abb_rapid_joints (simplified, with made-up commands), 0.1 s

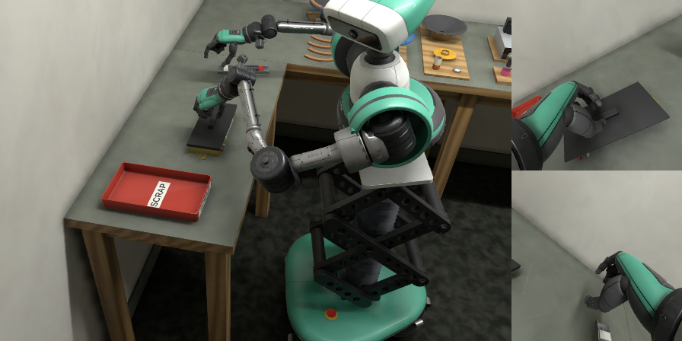R joints -30 64 39 117 54 -32 20, 517 -452 913, 46 0 -89, 89 -1 46, 33, tips 15 13 124, 15 80 125, 7 43 74, -10 40 66, -22 39 60. L joints 72 4 -71 91 32 -80 72, 508 -171 878, -4 -24 -97, -99 17 0, 26, tips 15 -26 124, 23 -67 125, 6 -67 125, -10 -40 66, -21 -39 60. Torso joints 203. Base. Camera 385 1202 1850, -1 -75 -66, -100 -1 3
T_ROB_R: MoveAbsJ [-30.2,64.2,39.2,117.1,53.6,-32.2,19.5], v10, fine, tool0;
T_ROB_R: g_MoveTo 33.1;
T_ROB_R: Set_thumb [14.8,13.4,124.2];
T_ROB_R: Set_index [15.0,79.8,125.2];
T_ROB_R: Set_middle [6.7,43.2,74.0];
T_ROB_R: Set_ring [-10.0,40.1,66.2];
T_ROB_R: Set_little [-21.5,39.4,60.0];
T_ROB_L: MoveAbsJ [72.4,4.5,-70.9,91.5,31.6,-79.5,72.1], v10, fine, tool0;
T_ROB_L: g_MoveTo 26.0;
T_ROB_L: Set_thumb [15.1,-25.9,124.4];
T_ROB_L: Set_index [23.4,-66.9,124.9];
T_ROB_L: Set_middle [5.8,-67.0,125.4];
T_ROB_L: Set_ring [-9.9,-39.8,66.2];
T_ROB_L: Set_little [-21.3,-38.6,59.7];
Set_torso [202.6];
Set_base [0.0,0.0,0.0];

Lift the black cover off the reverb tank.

T_ROB_R: g_MoveTo 33.2;
T_ROB_R: Set_thumb [14.8,13.2,124.2];
T_ROB_R: Set_index [14.7,79.3,125.0];
T_ROB_R: Set_middle [6.7,43.2,74.1];
T_ROB_R: Set_ring [-10.0,39.9,66.7];
T_ROB_R: Set_little [-21.3,39.5,60.1];
T_ROB_L: MoveAbsJ [71.5,4.3,-71.6,90.9,30.8,-78.3,71.9], v60, fine, tool0;
T_ROB_L: g_MoveTo 26.4;
T_ROB_L: Set_thumb [15.2,-25.8,124.4];
T_ROB_L: Set_index [23.9,-67.3,124.7];
T_ROB_L: Set_middle [5.8,-67.2,125.4];
T_ROB_L: Set_ring [-10.0,-39.7,66.2];
T_ROB_L: Set_little [-20.6,-38.6,60.3];
Set_base [0.1,0.2,0.0];
